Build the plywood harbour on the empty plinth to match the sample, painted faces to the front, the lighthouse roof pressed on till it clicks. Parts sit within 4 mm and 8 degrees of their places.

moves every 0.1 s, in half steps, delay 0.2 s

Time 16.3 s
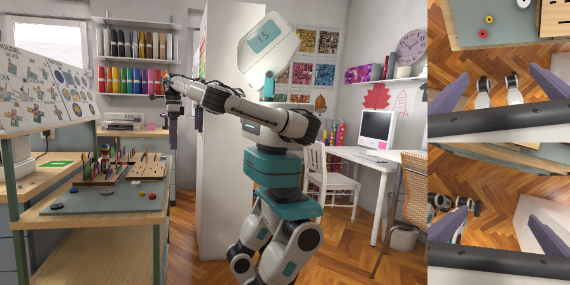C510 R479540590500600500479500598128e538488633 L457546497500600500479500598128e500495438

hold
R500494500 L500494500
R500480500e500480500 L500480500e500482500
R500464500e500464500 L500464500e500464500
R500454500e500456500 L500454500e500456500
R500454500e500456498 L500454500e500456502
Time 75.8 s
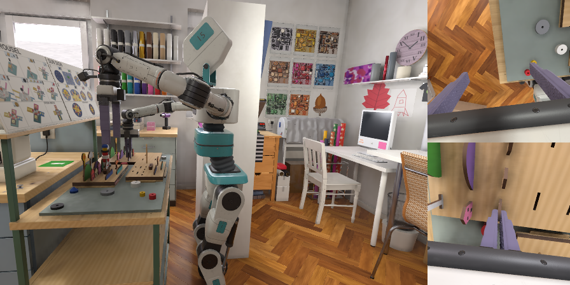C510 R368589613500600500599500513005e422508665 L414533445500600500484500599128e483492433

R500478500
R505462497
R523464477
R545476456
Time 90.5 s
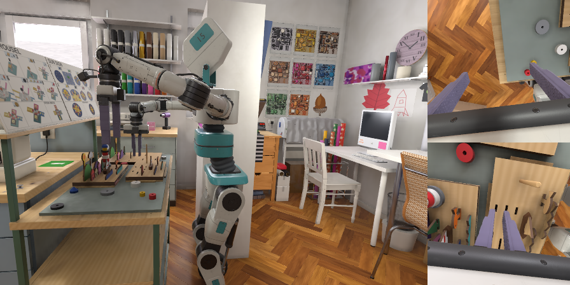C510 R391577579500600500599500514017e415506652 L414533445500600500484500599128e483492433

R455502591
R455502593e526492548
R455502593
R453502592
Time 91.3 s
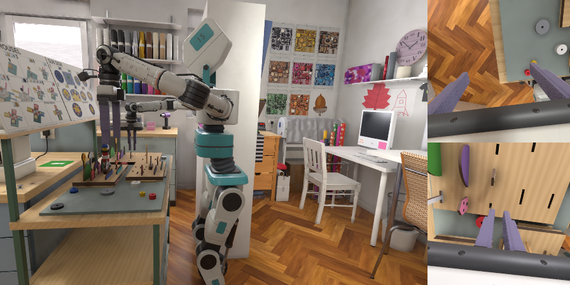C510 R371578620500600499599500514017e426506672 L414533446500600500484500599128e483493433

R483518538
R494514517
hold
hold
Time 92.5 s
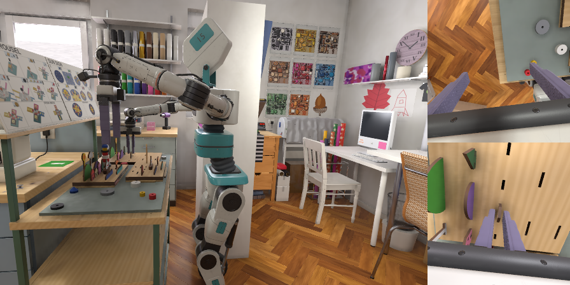C510 R366588631500600500599500514017e427510673 L414533445500600500484500599128e483493433

R500500500500500500483
hold
hold
hold
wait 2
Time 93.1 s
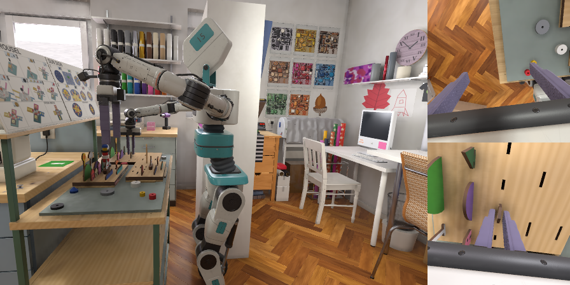C510 R366588631500600500599500514005e427510673 L414533445500600500484500599128e483493433

R500496500
R500478500
R500462500
R500462500
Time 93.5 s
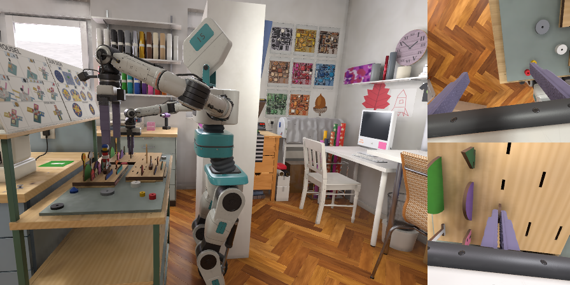C510 R366587631500600500599500514005e427509673 L414533445500600500484500599128e483493433

R503470494
R519484466
R535492434e489488488
R544496417e486492482
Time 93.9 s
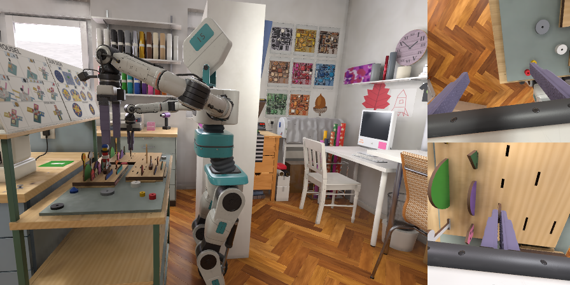C510 R366580630500600500599500513005e427507673 L414533446500600500484500599128e483493433

R549496410e483496477
R551496408e480500471
R549496410e475502462
R549496410e475500460
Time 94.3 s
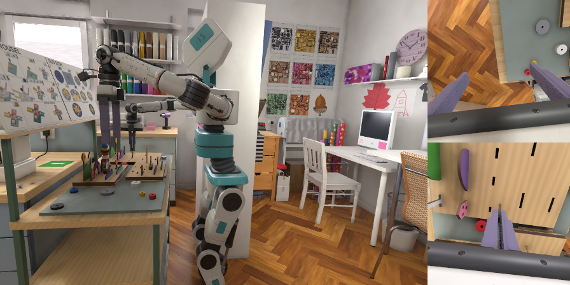C510 R376579612500600500599500513005e424505668 L414533445500600500484500599128e483493433

R549498410
R549498410
R549498408
R549496408
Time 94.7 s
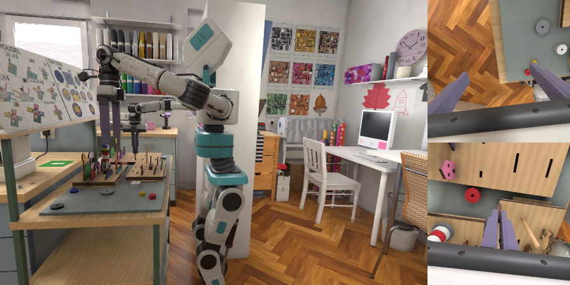C510 R387578592500600500599500513005e418506658 L414533445500600500484500599128e483492433

R549496410
R549498410
R549498410
R549500412
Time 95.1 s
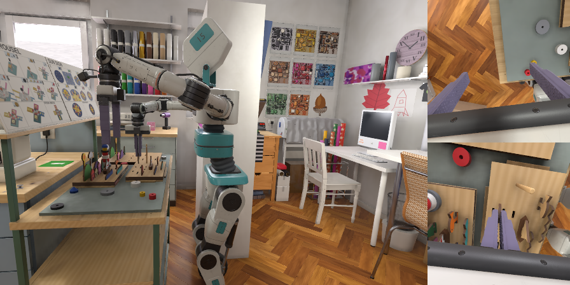C510 R398577572500600500599500513005e412506643 L414533445500600500484500599128e483492433

R546504418
R533512440
R517518466
R508514485
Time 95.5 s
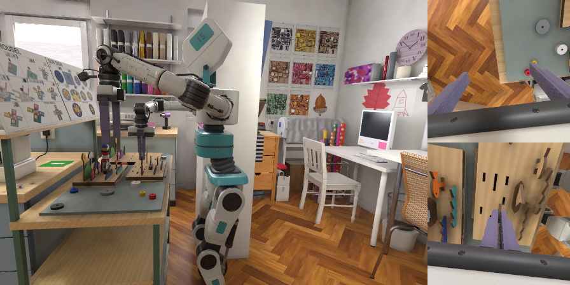C510 R408578553500600501599500514005e410507627 L414533445500600500484500599128e483492433

hold
hold
hold
R498504500
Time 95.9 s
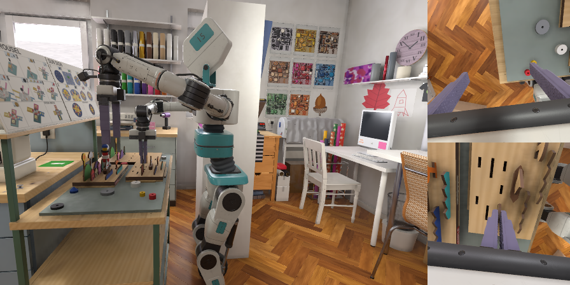C510 R410580550500600500599500514005e410508625 L414533445500600500484500599128e483492433

R498510500
R500512500
R500512500
hold
R500502500
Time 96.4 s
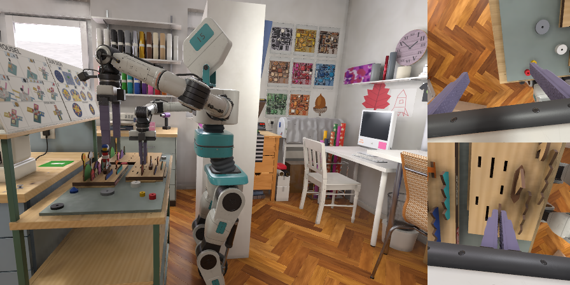C510 R409582550500600500599500514005e410510625 L414533445500600500484500599128e483492433

hold
hold
R500510500
R500518500
R500516500
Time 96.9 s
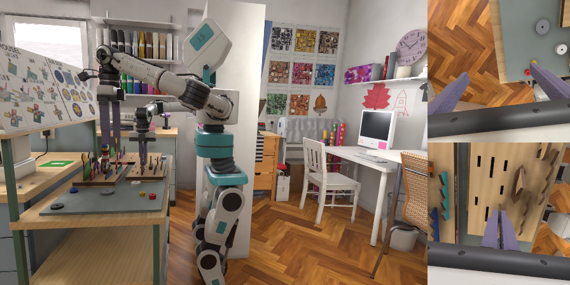C510 R409583550500600500599500514005e411510625 L414533445500600500484500599128e483492433

R500508500500500500512
R500504500
hold
hold
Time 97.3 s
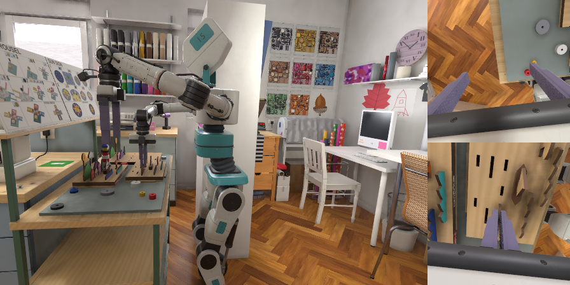C510 R409586550500600500599500513005e411511625 L414533445500600500484500599128e483492433

hold
hold
R500496500
R500482500
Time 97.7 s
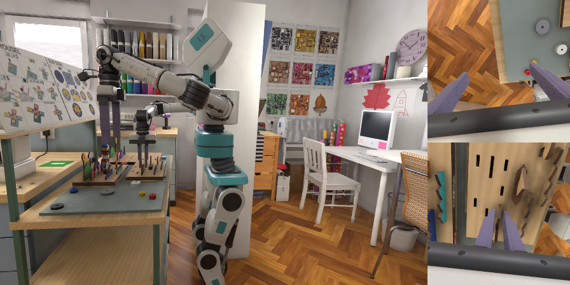C510 R409586550500600500599500513017e411511625 L414533445500600500484500599128e483492433

R500468500
R500468500
R495474505
R476480527
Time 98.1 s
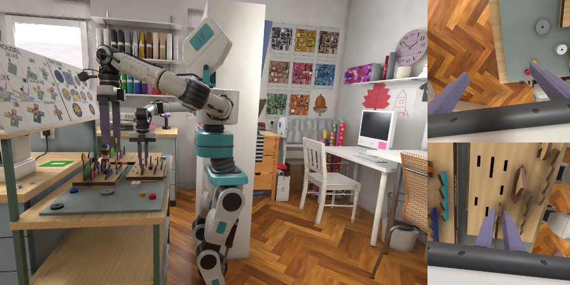C510 R409581550500600500599500514017e410509625 L414533445500600500484500599128e483492433

R450486552
R434490568
R429494575e507486564
R427496577
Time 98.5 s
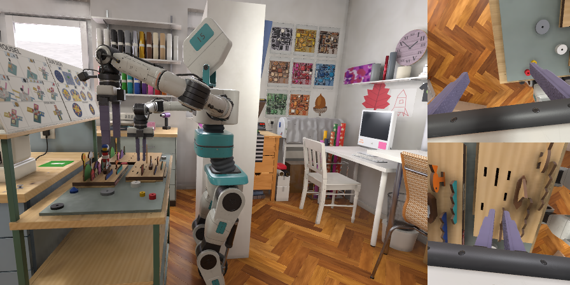C510 R402577558500600500599500514017e411507634 L414533445500600500484500599128e483492433

R427496577
R427494577
R427494577
R427494577
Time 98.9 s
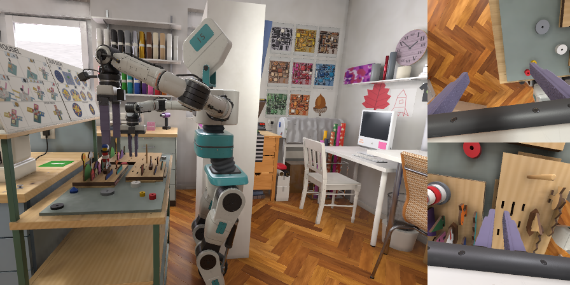C510 R386576575500600500599500514017e413505646 L414533445500600500484500599128e483493433

R426494579
R426496579
R427496577
R427498575
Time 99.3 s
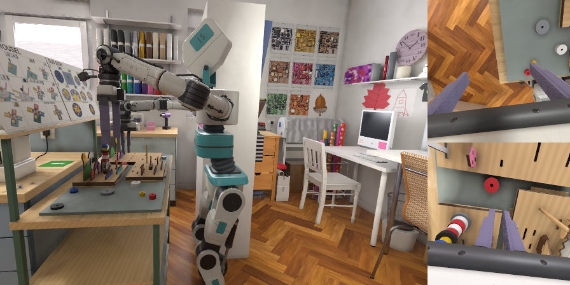C510 R370575592501600500599499514017e415505652 L414533445500600500484500599128e483493433

R432500569
R450510552
R469516532
R484512514
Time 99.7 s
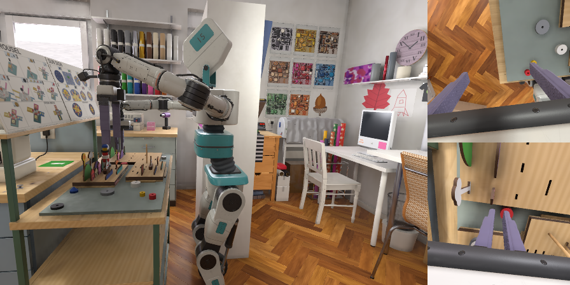C510 R355575608501600500599499513017e415506652 L414533445500600500484500599128e483493433

hold
hold
hold
R502512500
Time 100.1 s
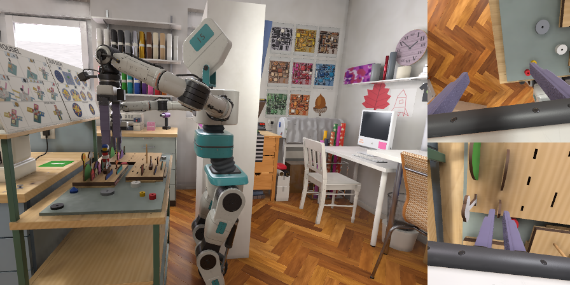C510 R352577610500600500599500514017e415506651 L414533445500600500484500599128e483493433

R502524500
R500538500
R500544500
R500538500
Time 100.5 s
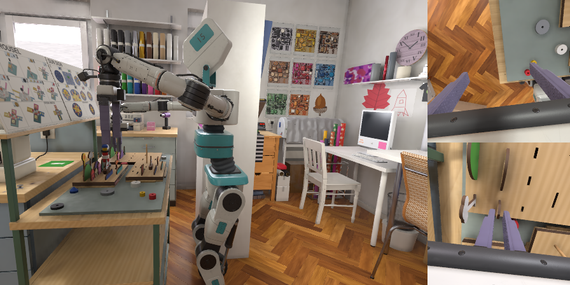C510 R352580610500600500599500513017e415508651 L414533445500600500484500599128e483493433

R500526500
R500512500
hold
hold
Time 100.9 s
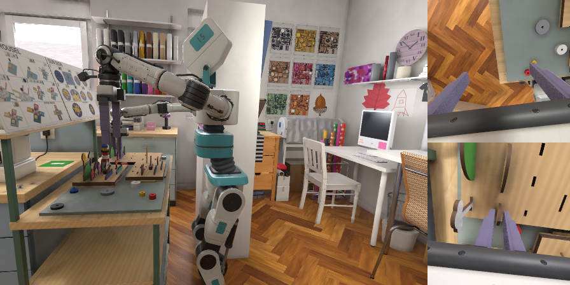C510 R352588610500600500599500514017e415511650 L414533445500600500484500599128e483493433

R500500500500500500483
hold
hold
hold
hold
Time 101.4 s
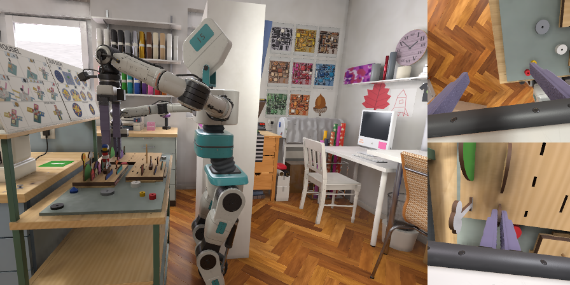C510 R352588611500600500599500514005e415511650 L414533445500600500484500599128e483493433

hold
R500490500
R500470500
R500460500
R500464500
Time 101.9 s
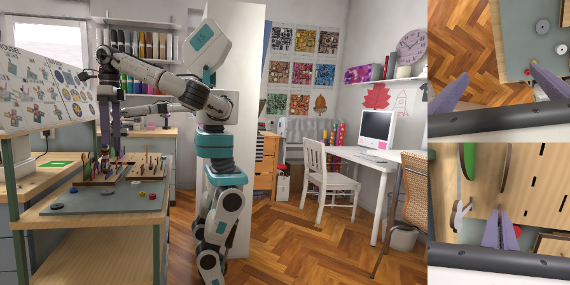C510 R352585610500600500599500514005e415510651 L414533445500600500484500599128e483493433

R516476486
R546488460
R569494439
R580496430
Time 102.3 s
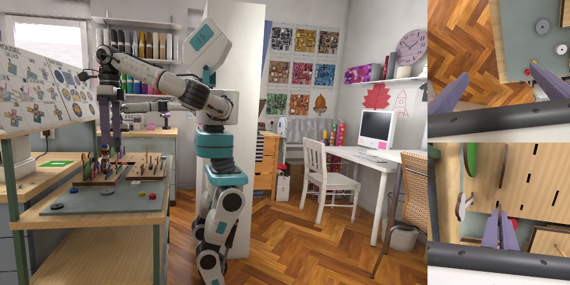C510 R357579606500600500599500514005e416507653 L414533446500600500484500599128e483493433

R583496429e500492500
R583496429e499490496
R583496429
R583496429
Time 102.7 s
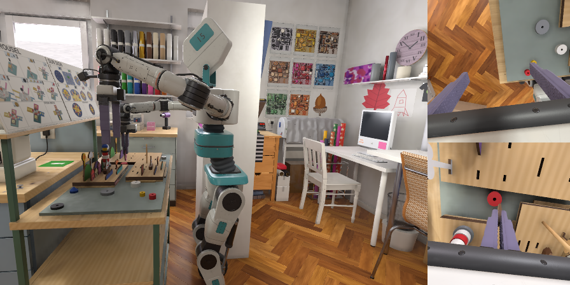C510 R374578591499600500599501514005e416506653 L414533446500600500484500599128e483492433

R581494426
R583496427
R583496429
R580498430
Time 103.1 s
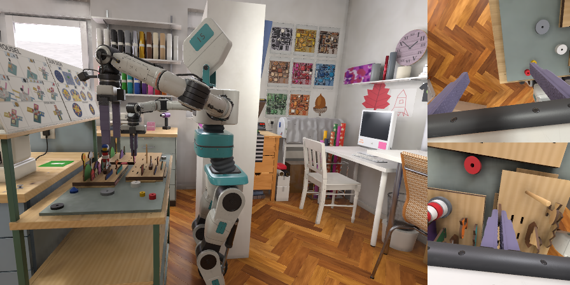C510 R393577575500600500599500513005e413506647 L414533445500600500484500599128e483493433

R567506443
R544518462
R523518479
hold
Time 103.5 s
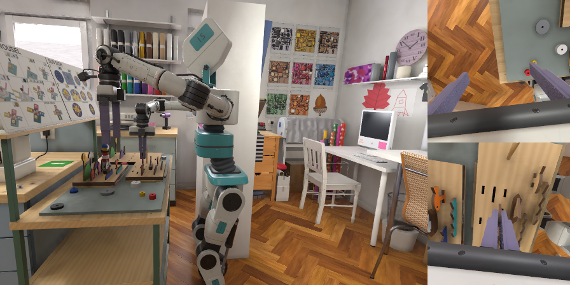C510 R407579563500600501599500514005e411507637 L414533445500600500484500599128e483493433

R500502498
hold
hold
hold
R500504502
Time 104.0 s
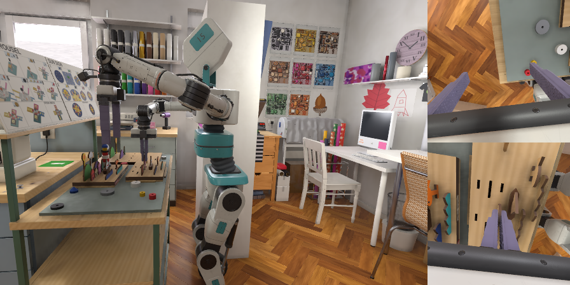C510 R408580562500600500599500514005e411508636 L414533445500600500484500599128e483493433

R500510502
R502512500
R502512500
R500508500
hold
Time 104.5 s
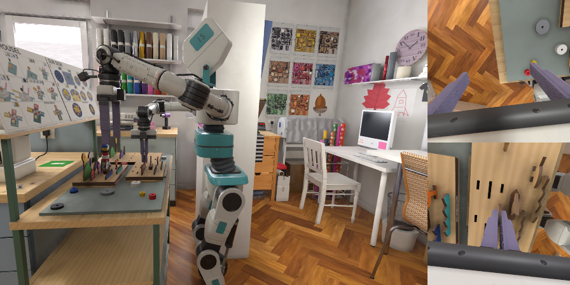C510 R408582562500600500599500514005e411509636 L414533445500600500484500599128e483493433

R500500500
hold
R500502500
R500510500
R500518500
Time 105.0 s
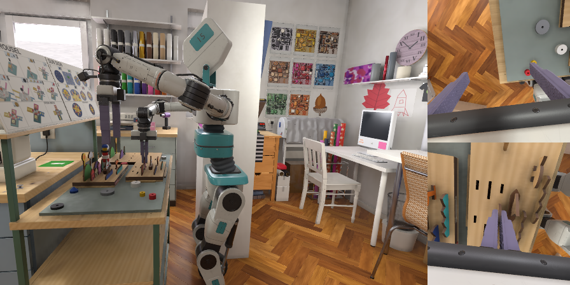C510 R408583562500600500599500514005e411509636 L414533445500600500484500599128e483493433

R500514500
R500508500500500500512
hold
hold
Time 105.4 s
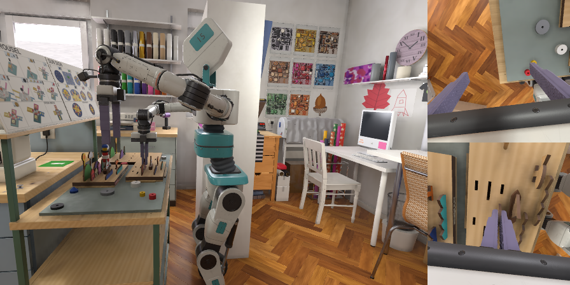C510 R408586562500600500599500514005e411511636 L414533445500600500484500599128e483493433

hold
hold
hold
R500494500
R500470500
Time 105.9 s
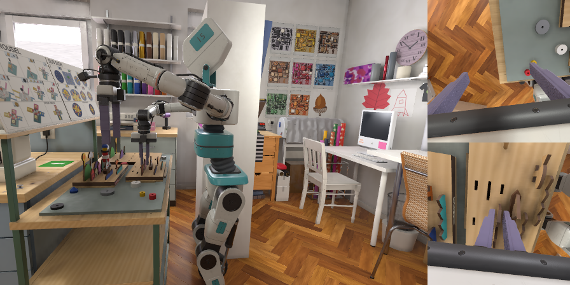C510 R408586562500600500599500514017e411511636 L414533445500600500484500599128e483493433

R500442500
R497418504
R492410511
R472438543
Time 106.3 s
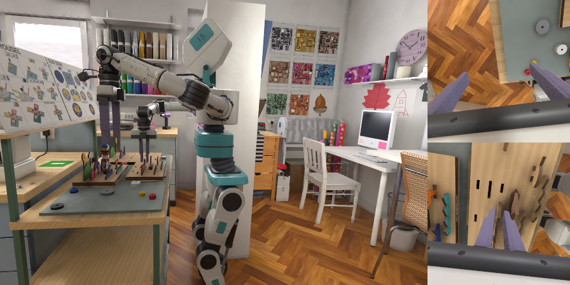C510 R408577562500600500599500514017e411505637 L414533445500600500484500599128e483493433

R449474574
R439494590500500500500
R439500592
R439502590e525496564
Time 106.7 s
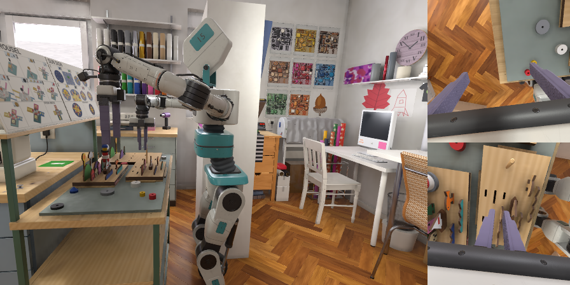C510 R400566573500600500599500514017e414501649 L414533445500600500484500599128e483493433

R439504590
R439506592
R439506592
R437506590
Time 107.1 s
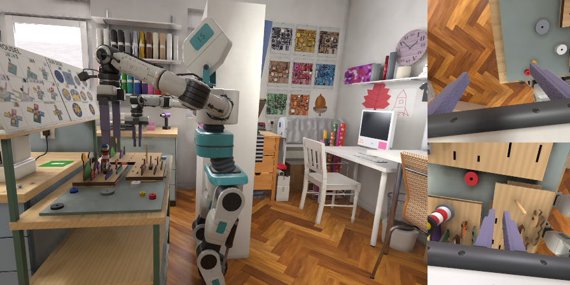C510 R387566593500600500599500514017e420502663 L414533445500600500484500599128e483492433

R439506590
R439506590
R439506590
R437508590
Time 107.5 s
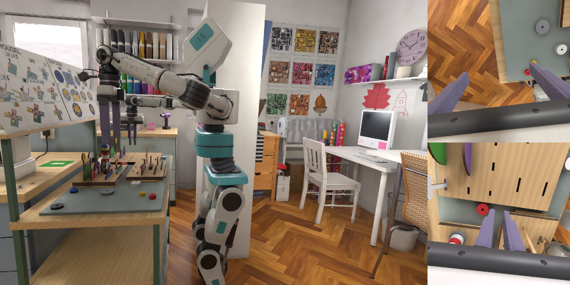C510 R373568614500600500599500514017e424503669 L414533445500600500484500599128e483492433

R437508590
R439506590
R439508590
R439512586
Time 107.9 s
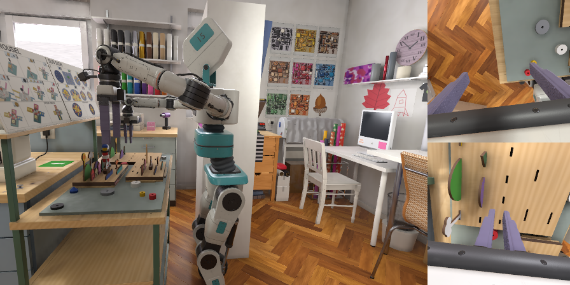C510 R359569634500600499599500514017e425504670 L414533445500600500484500599128e483492433

R445518579
R462528553
R480534526
R491522507
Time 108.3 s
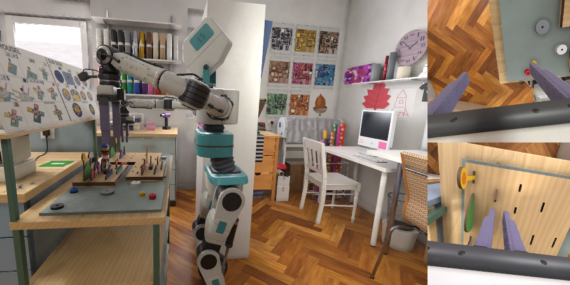C510 R348572652501600499599499514017e421505664 L414533445500600500484500599128e483492433

R496508499
hold
hold
R500512500
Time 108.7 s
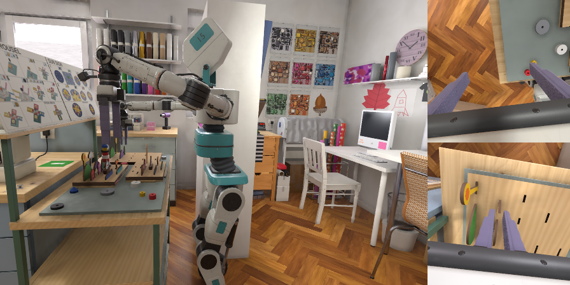C510 R346576654500600500599500514017e421507663 L414533445500600500484500599128e483492433

R502526502
R502540502
R500546500
R500538498
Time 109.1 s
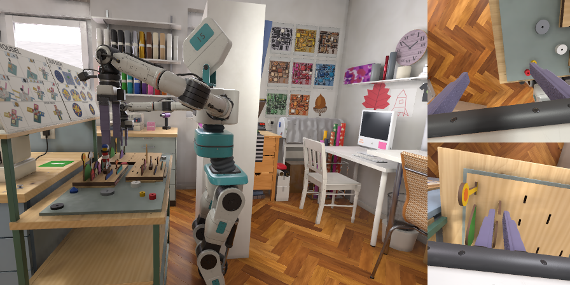C510 R346580654500600500599500514017e421509663 L414533445500600500484500599128e483492433

R500526500
R500514500
hold
hold
